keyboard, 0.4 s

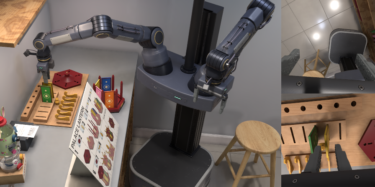R -430 1140 1540, 0 100 0, 8 0 100, 26. L 334 983 1189, 0 100 0, -82 0 58, 110. Base. Camera 1292, 3 62 79, 100 -5 0

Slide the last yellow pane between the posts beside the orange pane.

R> f44
